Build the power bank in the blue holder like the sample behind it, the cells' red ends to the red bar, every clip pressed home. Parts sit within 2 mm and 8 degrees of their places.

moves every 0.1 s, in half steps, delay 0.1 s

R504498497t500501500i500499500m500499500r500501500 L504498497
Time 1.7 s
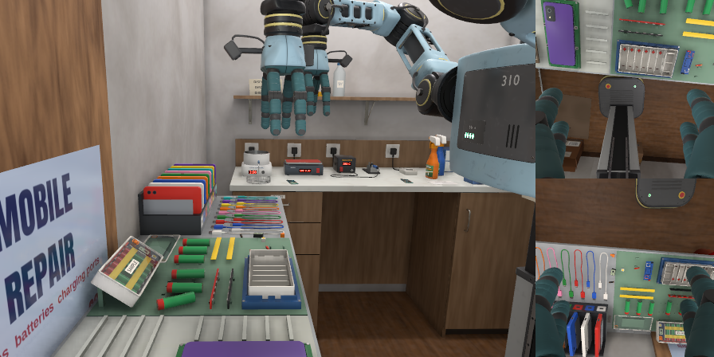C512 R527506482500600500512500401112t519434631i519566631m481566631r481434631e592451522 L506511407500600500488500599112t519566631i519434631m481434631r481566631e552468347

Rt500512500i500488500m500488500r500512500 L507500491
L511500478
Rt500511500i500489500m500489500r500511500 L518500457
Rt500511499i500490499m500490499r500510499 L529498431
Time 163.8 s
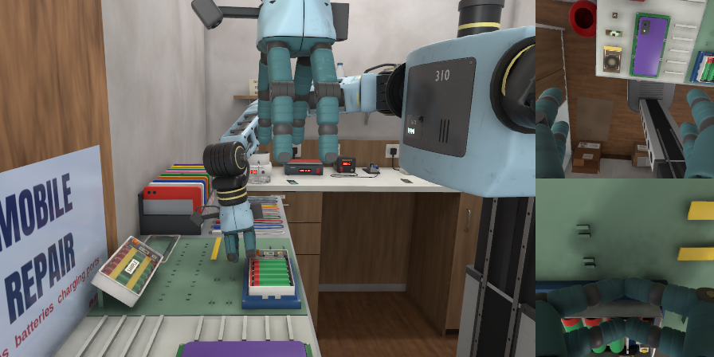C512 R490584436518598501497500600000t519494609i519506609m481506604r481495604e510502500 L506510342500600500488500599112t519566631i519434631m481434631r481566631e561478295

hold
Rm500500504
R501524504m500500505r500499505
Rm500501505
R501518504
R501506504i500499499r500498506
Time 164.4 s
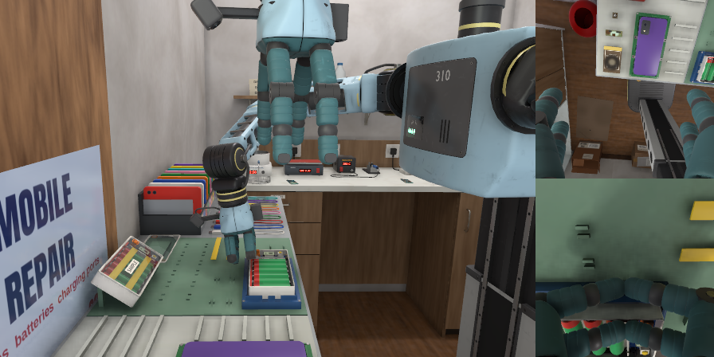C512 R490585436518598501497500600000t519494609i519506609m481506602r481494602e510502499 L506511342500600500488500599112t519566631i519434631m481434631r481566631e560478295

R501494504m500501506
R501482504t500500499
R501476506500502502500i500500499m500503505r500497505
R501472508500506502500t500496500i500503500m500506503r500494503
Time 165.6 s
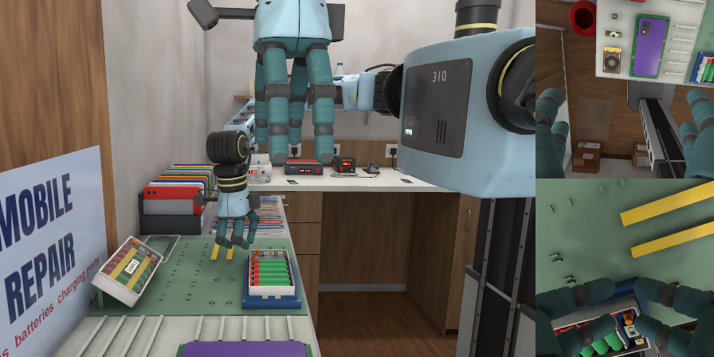C512 R487579443511599503530494595013t519485609i519515609m481516609r481484609e513497506 L505511343500600500488500599112t519566631i519434631m481434631r481566631e561478295

R491496538512546512500t500501500i500499500
R493496537510548513500m500499500r500501500
R493496535510548511500
R491498536510548511500
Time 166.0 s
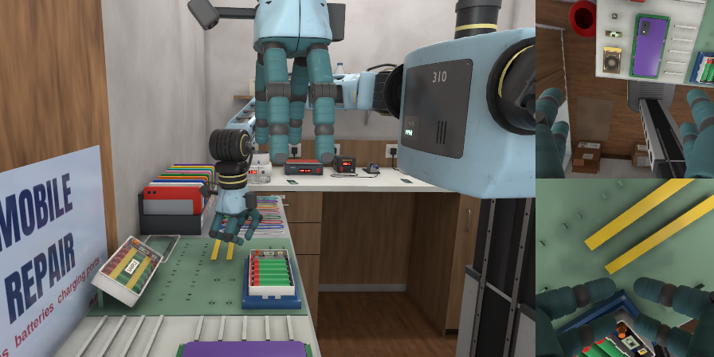C512 R485578450505600508558491581012t519486609i519514609m481515609r481485609e515496510 L505510343500600500488500599112t519566631i519434631m481434631r481566631e561478295

R491498536512546511500
R493498535512546512500
R493496535512546512500
R495496533512546512500
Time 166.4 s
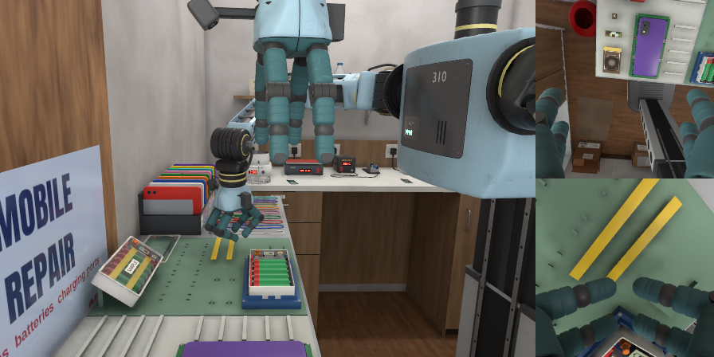C512 R483578456501599513578491562012t519486609i519514609m481514609r481486609e517496512 L505511343500600500488500599112t519566631i519434631m481434631r481566631e561478295

R495496533512546511500
R495498533512546511500
R493498533512548512500e503494504
R494498531512548512500e500494500
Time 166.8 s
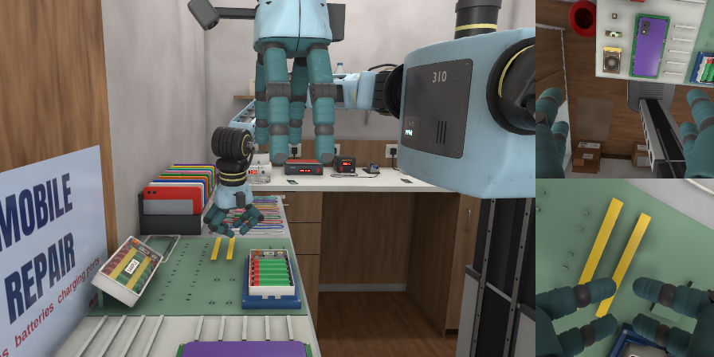C512 R482578461500598519591492542012t519486609i519514609m481514609r481486609e517495513 L505510343500600500488500599112t519566631i519434631m481434631r481566631e561478295

R494500531512546512500e497496496
R494508529510546511500
R495518525509538509500
R499528518507526507500
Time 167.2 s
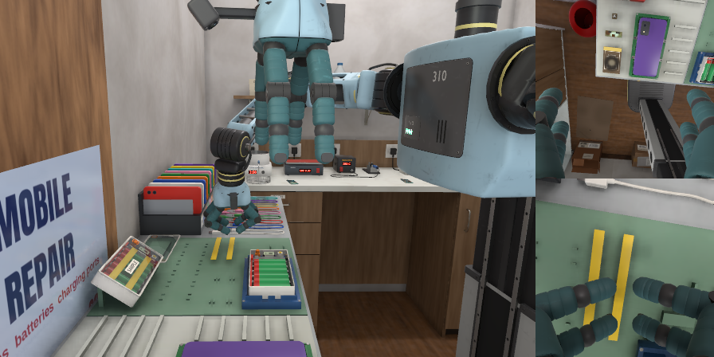C512 R480578466499597525599497515012t519486609i519514609m481514609r481486609e518495513 L505510343500600500488500599112t519566631i519434631m481434631r481566631e561478295

R499526510505514503500
R501518504
R502506502500502502500
hold
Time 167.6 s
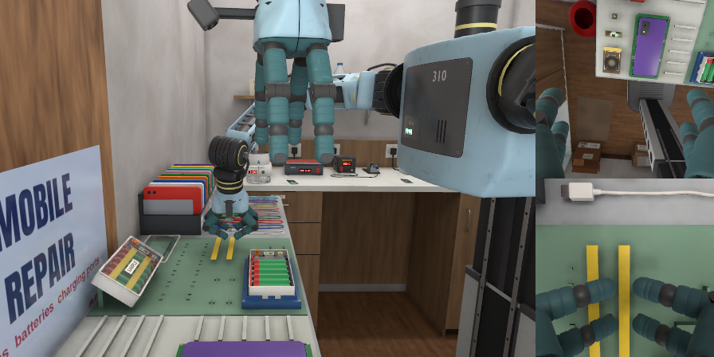C512 R480582469500596528600499503012t519486609i519514609m481514609r481486609e517497512 L505511343500600500488500599112t519566631i519434631m481434631r481566631e561478295

hold
hold
R500510502
R500520502
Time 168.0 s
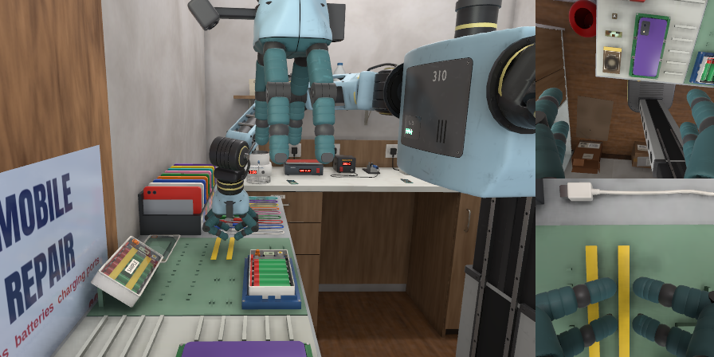C512 R480582469499596528600500503012t519486609i519514609m481514609r481486609e517497512 L505510343500600500488500599112t519566631i519434631m481434631r481566631e561478295

R500528502
R502526502
R502518502
hold
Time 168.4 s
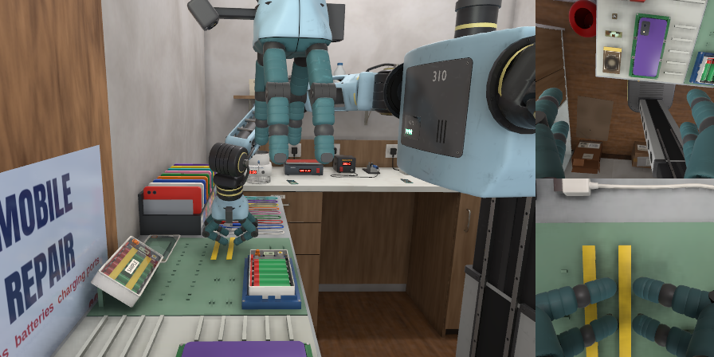C512 R480586469499596528600500503012t519486609i519514609m481514609r481486609e516498512 L505511343500600500488500599112t519566631i519434631m481434631r481566631e561478295

hold
hold
Rt500505500i500495500m500495500r500505500
hold
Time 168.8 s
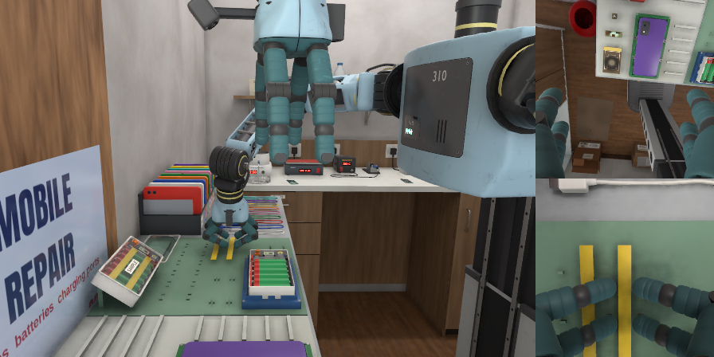C512 R480587469499596528600500503011t519486609i519514609m481514609r481486609e516499511 L505511343500600500488500599112t519566631i519434631m481434631r481566631e561478295

Rt500505500i500495500
Rt500505500i500495500m500495500r500505500
Rt500505500i500495500m500495500r500505500
Rt500502500i500497500m500499500r500501500
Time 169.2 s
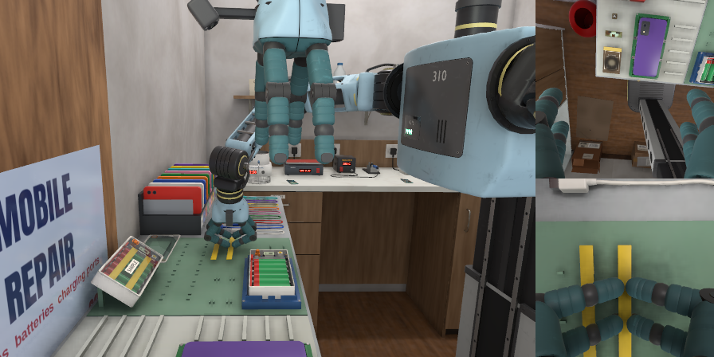C512 R480587469499596528600500503000t519493609i519508609m481509609r481491609e516499511 L505511343500600500488500599112t519566631i519434631m481434631r481566631e561478295

Rt500500499i500498498m500498498r500502498
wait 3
R502486500i500499499
R504470497
R514446482
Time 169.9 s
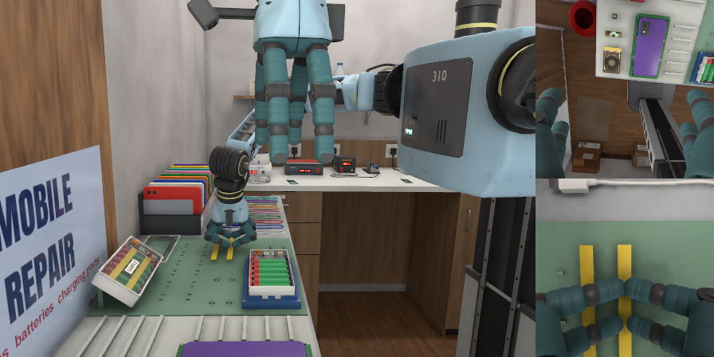C512 R480587469499596528600500503000t519493609i519507609m481509609r481491609e516499512 L505511343500600500488500599112t519566631i519434631m481434631r481566631e561478295

R527432462
R545440431
R559462405e471486452
R571484387e460498427
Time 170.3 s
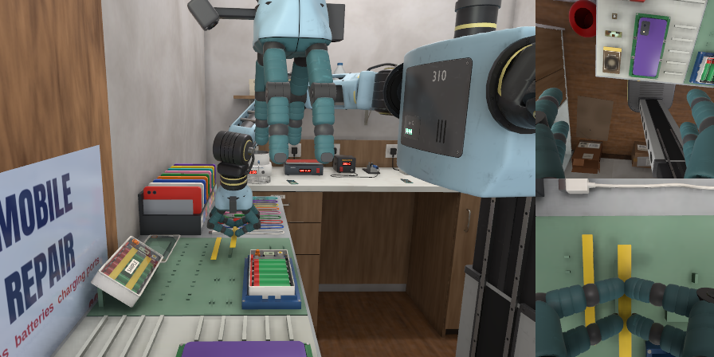C512 R483578464499596528600501503000t519493609i519507609m481509609r481491609e516495511 L505510343500600500488500599112t519566631i519434631m481434631r481566631e561478295

R574496381e458502415
R576498380
R576500382
R575500387500500498500
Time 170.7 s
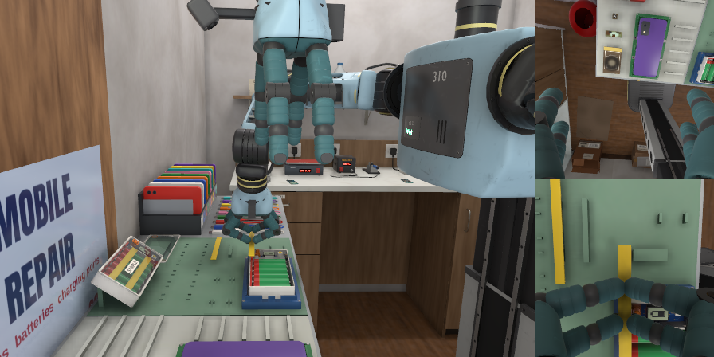C512 R494576445499596529600500503000t519493609i519507609m481509609r481491609e510495499 L505511342500600500488500599112t519566631i519434631m481434631r481566631e561478295

R569504398
R548514427
R529524460
R512522486
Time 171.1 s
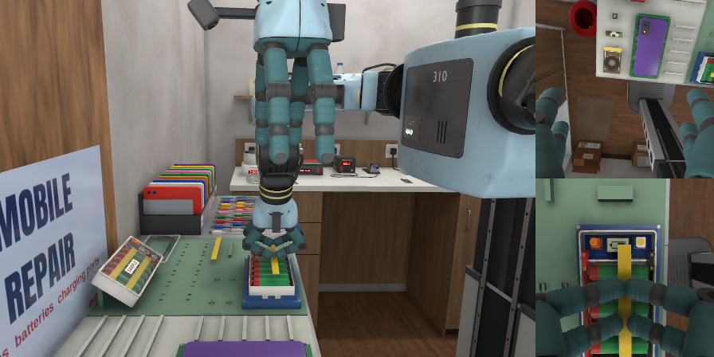C512 R505576427499596529600500503000t519493609i519507609m481509609r481491609e505498483 L505511342500600500488500599112t519566631i519434631m481434631r481566631e561478295

hold
hold
hold
hold
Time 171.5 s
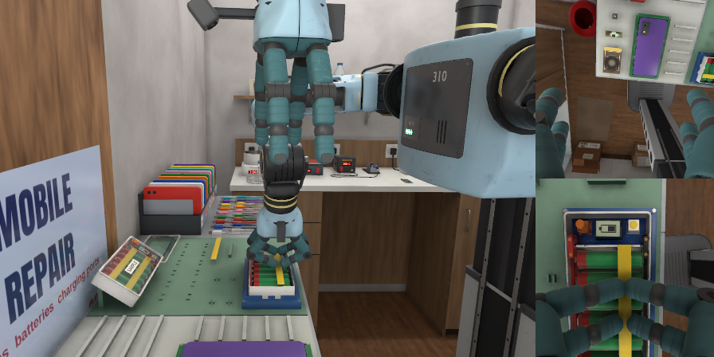C512 R506579425500596529600499503000t519493609i519507609m481509609r481491609e505500481 L505511343500600500488500599112t519566631i519434631m481434631r481566631e561478295

R502506500
R504510499498502502500
R504510501
hold
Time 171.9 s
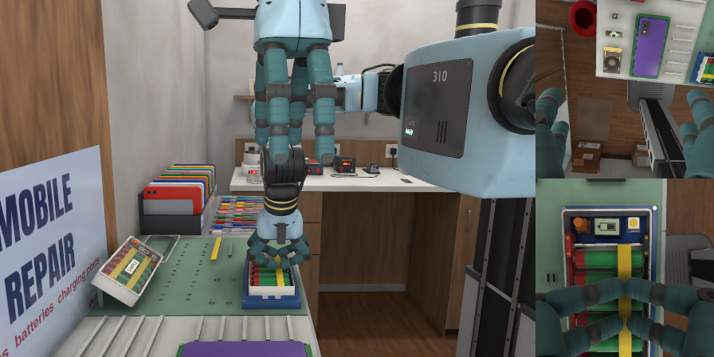C512 R506580425499596528600500503000t519493609i519507609m481509609r481491609e505500481 L505511342500600500488500599112t519566631i519434631m481434631r481566631e561478295

R502502502t500499500i500501500m500499499r500501499
Rt500495500i500505500m500502499r500498499
Rt500493500i500507500m500505500r500495500
hold
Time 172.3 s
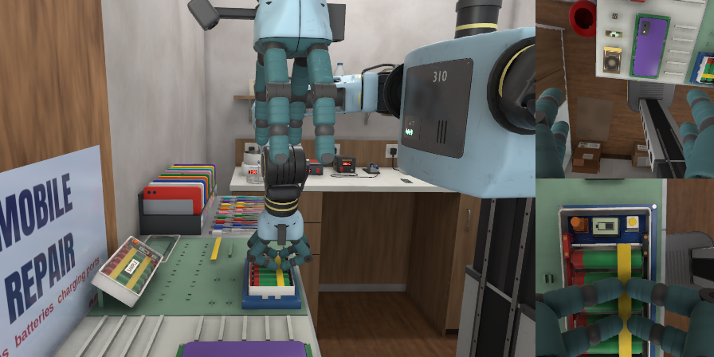C512 R506581425499596528600500502002t519490609i519509609m481510608r481490609e505501481 L505511342500600500488500599112t519566631i519434631m481434631r481566631e561478295

hold
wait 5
R501500504
hold
hold
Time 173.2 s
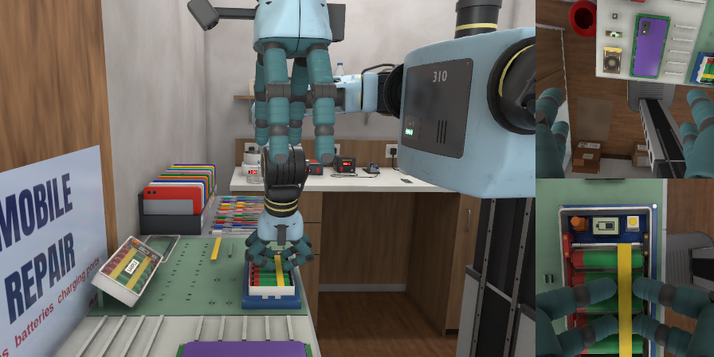C512 R506581425499596528600500502012t519486609i519514609m481514609r481486609e505501481 L505511342500600500488500599112t519566631i519434631m481434631r481566631e561478295

hold
R502498502
hold
R502496502
R501486504
R495478511
R475478536
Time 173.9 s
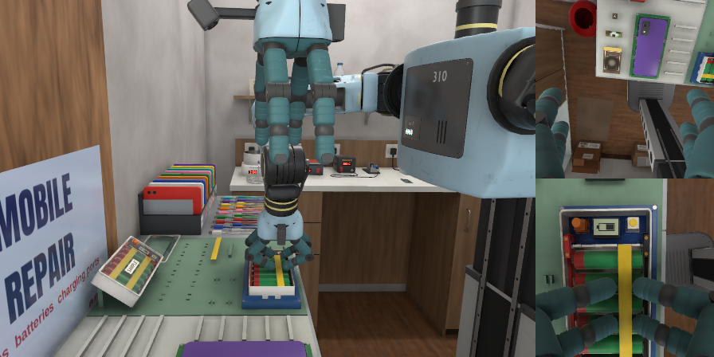C512 R506580425499596528600500502012t519486609i519514609m481514609r481486609e505500482 L505511342500600500488500599112t519566631i519434631m481434631r481566631e561478295

R452484563
R430492591
R418496604
R414498611
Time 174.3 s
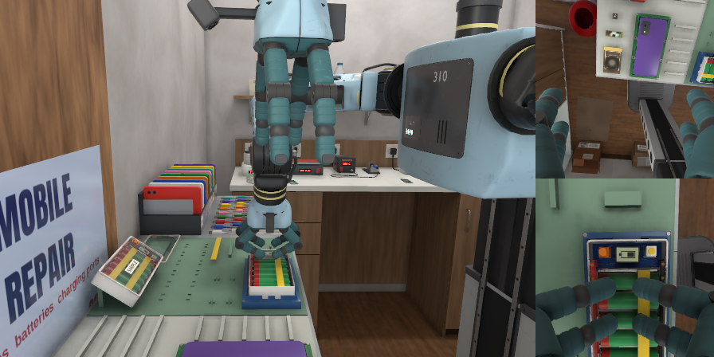C512 R498577435499596528600500502012t519486609i519514609m481514609r481486609e508497493 L505511342500600500488500599112t519566631i519434631m481434631r481566631e561478295

R413498613500498500500e526486573
R413500613e527488563
R412500611e526492553
R418506604e522500543
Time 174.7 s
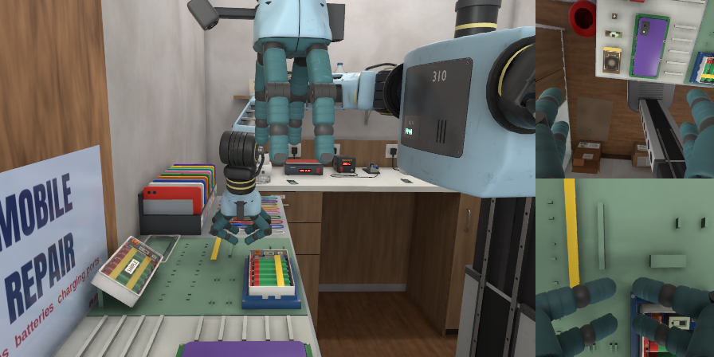C512 R483577454500596527600500503012t519486609i519514609m481514609r481486609e513495505 L505510343500600500488500599112t519566631i519434631m481434631r481566631e561478295

R426512593e516504530
R450524563
R473530536
R492524513
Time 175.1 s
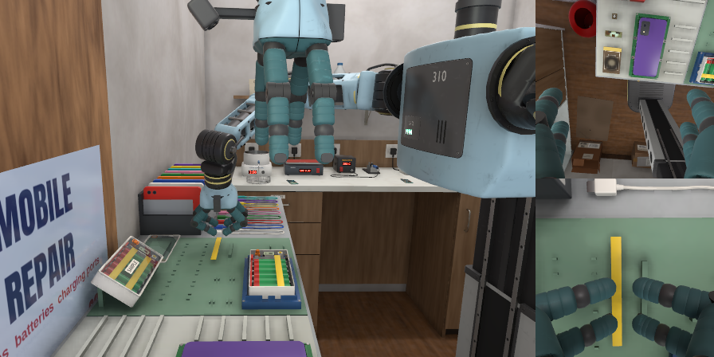C512 R472580468500596527600499503012t519486609i519514609m481514609r481486609e515497509 L505511343500600500488500599112t519566631i519434631m481434631r481566631e561478295

hold
hold
hold
hold
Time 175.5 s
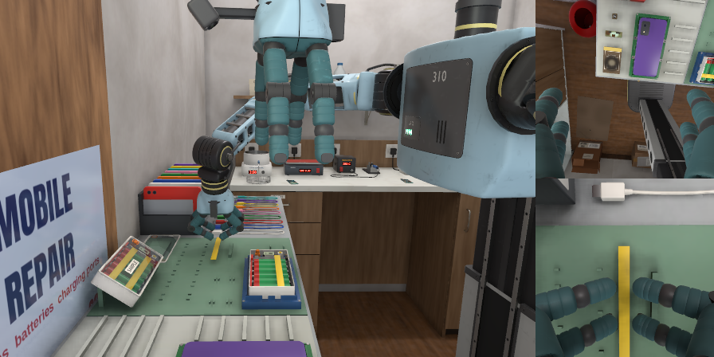C512 R471582469499596528600500503012t519486609i519514609m481514609r481486609e515497509 L505511343500600500488500599112t519566631i519434631m481434631r481566631e561478295

hold
hold
R504500497
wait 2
R502498500
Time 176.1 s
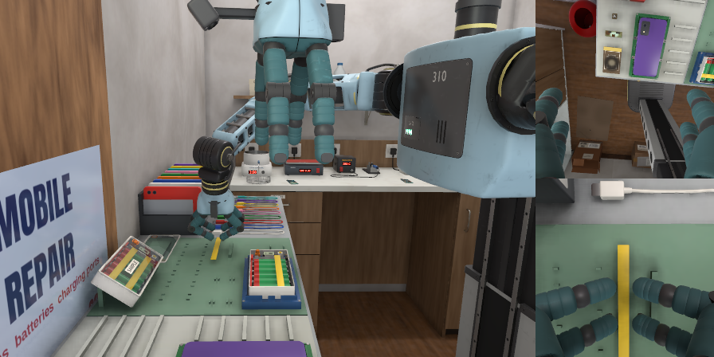C512 R471582469499596528600500503012t519486609i519514609m481514609r481486609e515497509 L505511343500600500488500599112t519566631i519434631m481434631r481566631e561478295

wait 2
R500508502
R501520504500502500500
R501526504
R500526502
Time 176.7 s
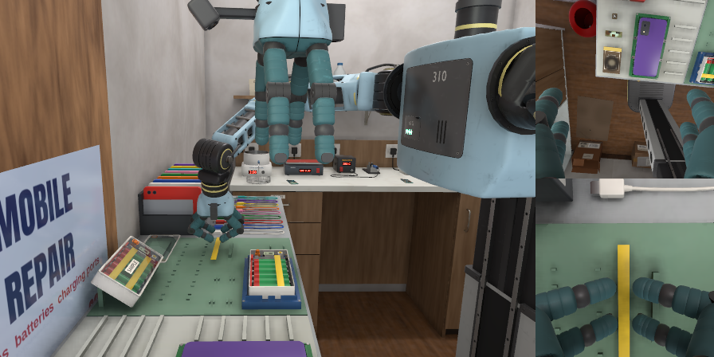C512 R471584469499596528600500503012t519486609i519514609m481514609r481486609e514498508 L505511343500600500488500599112t519566631i519434631m481434631r481566631e561478295

hold
hold
R502502502
hold
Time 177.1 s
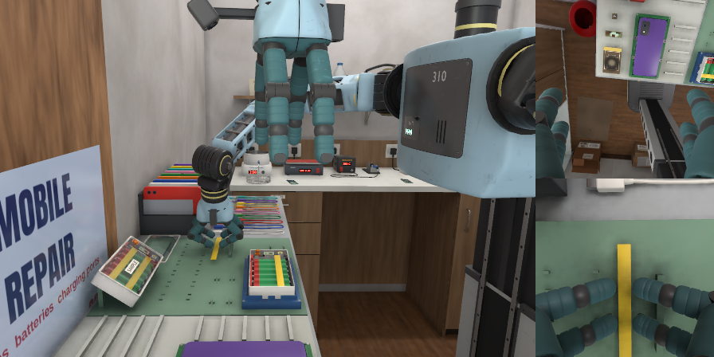C512 R471587469499596528600500502012t519486609i519514609m481514609r481486609e514500507 L505511343500600500488500599112t519566631i519434631m481434631r481566631e561478295

Rt500505500i500495500m500495500r500505500
hold
Rt500505500m500495500r500505500
Rt500505500i500495500m500495500r500505500
Rt500505500i500495500m500495500r500505500
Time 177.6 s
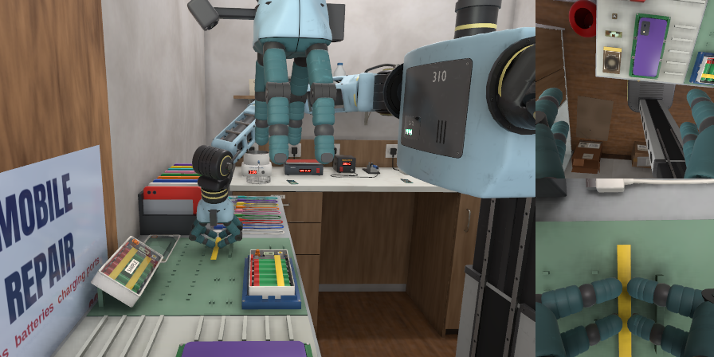C512 R471587469499596528600500502001t519492609i519509609m481509609r481491609e514500508 L505511343500600500488500599112t519566631i519434631m481434631r481566631e561478295

Rt500504500i500495500m500500499r500500499
Rt500500499i500499498m500497497r500503497
hold
hold
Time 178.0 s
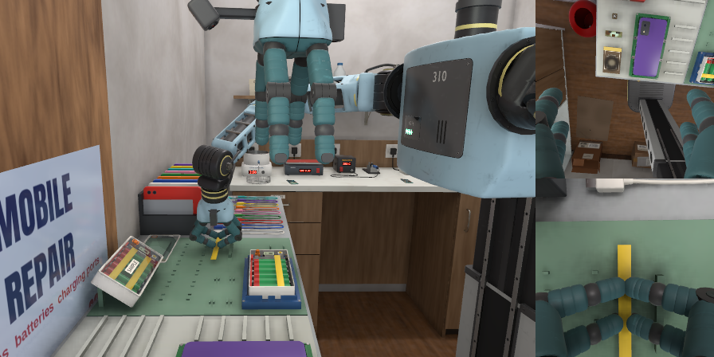C512 R471587469499596528600500502000t519493608i519507608m481509609r481491609e514500508 L505511343500600500488500599112t519566631i519434631m481434631r481566631e561478295

Ri500499499m500497498
Rt500501499i500498499m500496497r500504497
Rm500495497r500505497
R502496500
R502486500t500500501i500500499m500497498r500503498
R504470497t500500501
R514448484t500500499
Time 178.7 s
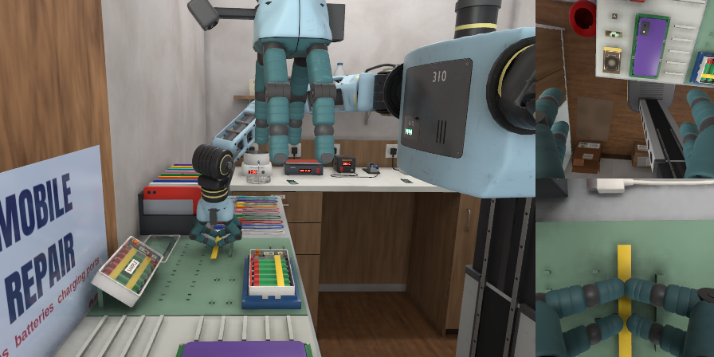C512 R471586469499596528600500502000t519493608i519507608m481509609r481491610e514499508 L505511343500600500488500599112t519566631i519434631m481434631r481566631e561478295

R527432462t500501499i500498499m500496497r500504497
R545442431t500501499m500495497r500505497
R561464405
R573484389t500500501i500499500m500497498r500503498e472494441
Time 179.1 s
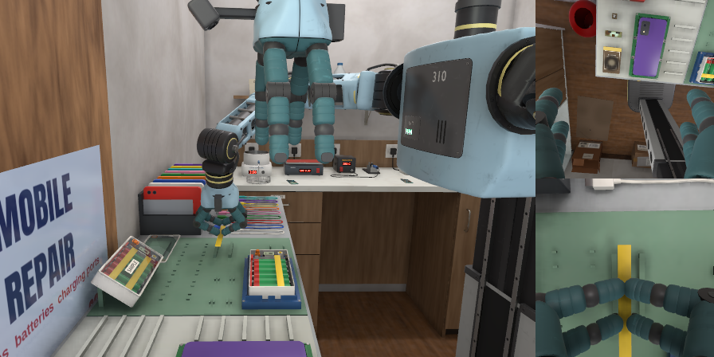C512 R477576459499596528600501502000t519493608i519507608m481509610r481491610e513495506 L505510343500600500488500599112t519566631i519434631m481434631r481566631e561478295

R578496382t500500501e468500428
R578498380t500500499e466504418
R578500382t500501499i500499499m500496497r500504497e470508413
R575500387i500498499m500495497r500505497
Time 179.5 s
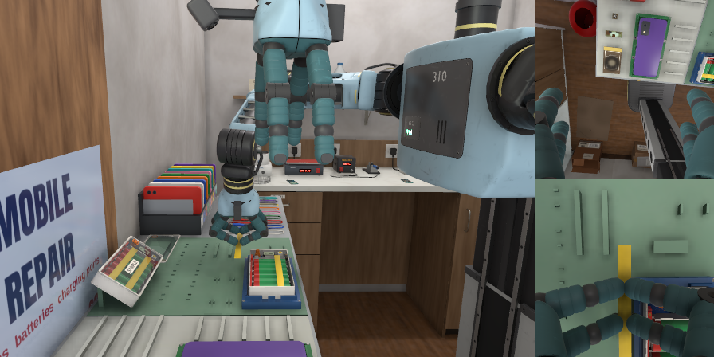C512 R488576442499596528600500502000t519493608i519507608m481509610r481491610e509495497 L505511342500600500488500599112t519566631i519434631m481434631r481566631e561478295

R569504400i500498498
R551514428i500500499m500497498r500503498
R529522460
R512520484
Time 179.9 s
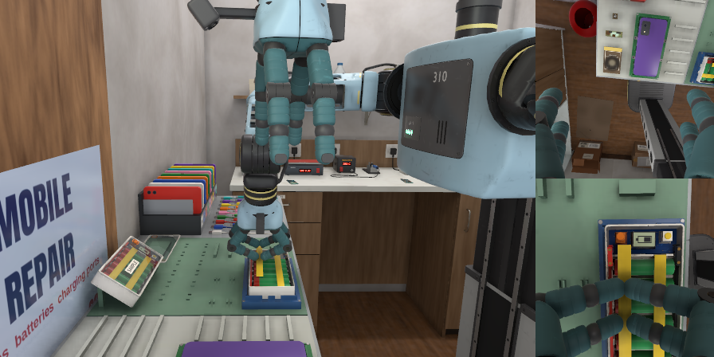C512 R498577426499596528600500502000t519493608i519507608m481509610r481491610e505497483 L505511342500600500488500599112t519566631i519434631m481434631r481566631e561478295

Ri500499500
Rt500501499i500497499m500495497r500505497
hold
Rt500499500i500499500m500497498r500503498
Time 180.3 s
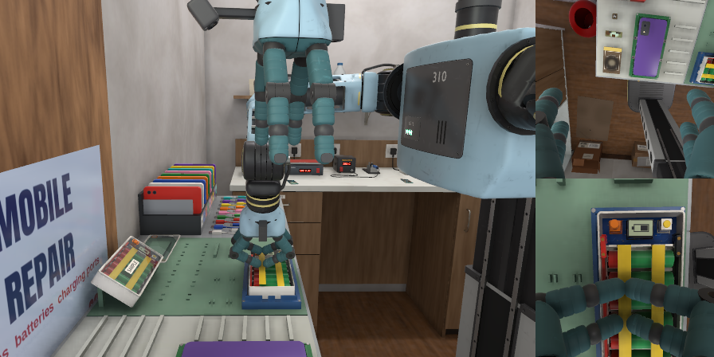C512 R498579425499596528600500502000t519493608i519506608m481509610r481491610e505499481 L505511342500600500488500599112t519566631i519434631m481434631r481566631e561478295

Rt500500501
Rt500501500
Ri500499499m500496497r500504497
R501500504t500502499i500498499m500495497r500505497
Rt500500499i500500499m500497498r500503498
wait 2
Rt500501499i500498499m500496497r500504497
Rm500495497r500505497
Ri500498499
R502502502t500500501i500499500m500497498r500503498
R502508502i500500501
R502510502i500499500
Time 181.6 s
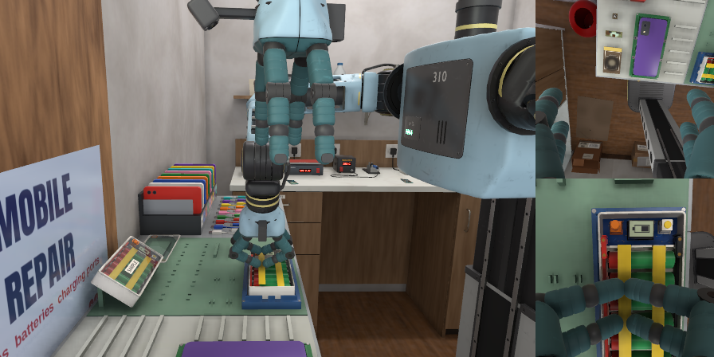C512 R498579425499596528600500502000t519493608i519506608m481509610r481491610e505499481 L505511342500600500488500599112t519566631i519434631m481434631r481566631e561478295

Rt500501499i500499499m500496497r500504497
Rm500497497r500503497
Rt500498500i500503500m500500499r500500499
Rt500494501i500506501m500504499r500496499
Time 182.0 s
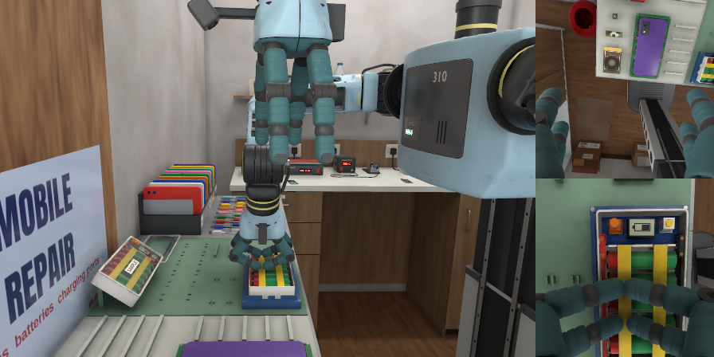C512 R498580425499596528600500502000t519493608i519507608m481509609r481491609e505500481 L505511342500600500488500599112t519566631i519434631m481434631r481566631e561478295

Rt500493501i500507501m500505500r500495500
hold
Rt500498500
hold
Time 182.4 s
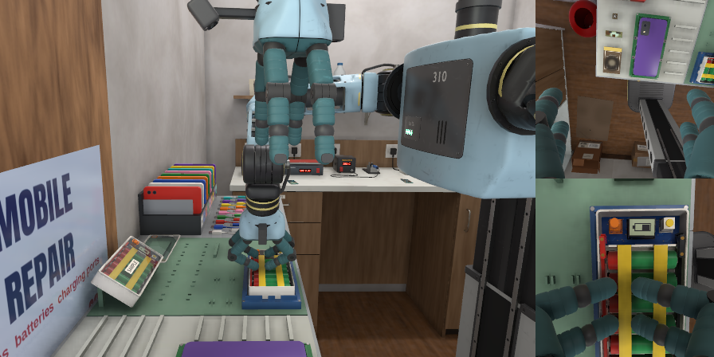C512 R498581425499596528600500502012t519486609i519514609m481514609r481486609e505500481 L505511342500600500488500599112t519566631i519434631m481434631r481566631e561478295

hold
R502492502
R502480502
R502464502
R502452502
R502454502
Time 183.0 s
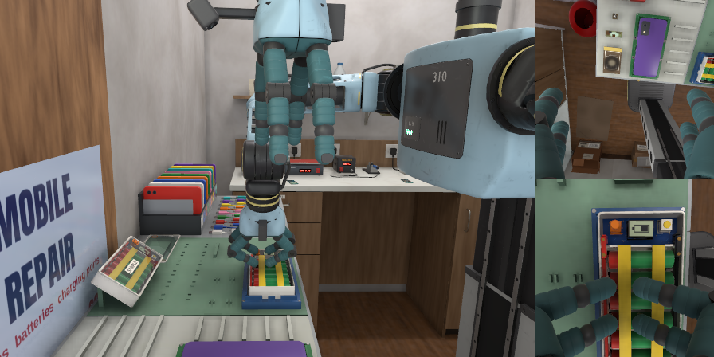C512 R498577425499596528600500502012t519486609i519514609m481514609r481486609e505497482 L505511342500600500488500599112t519566631i519434631m481434631r481566631e561478295

R502462502
R502476502
hold
hold
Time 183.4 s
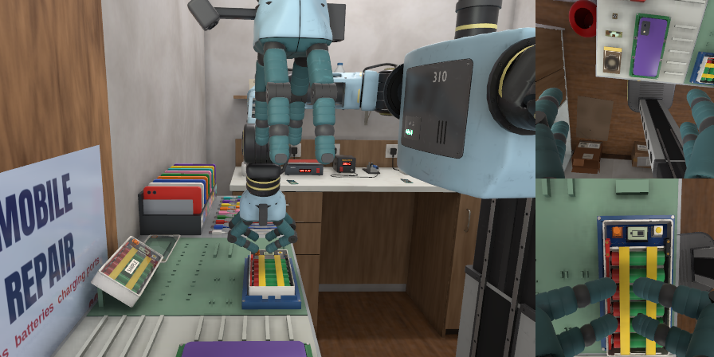C512 R498571425499596528600500502012t519486609i519514609m481514609r481486609e505495483 L505511342500600500488500599112t519566631i519434631m481434631r481566631e561478295

hold
hold
Rt500507506i500500508m500500508r500500508
Rt500520513i500498520m500498519r500502519
Rt500533513i500496527m500496527r500504527
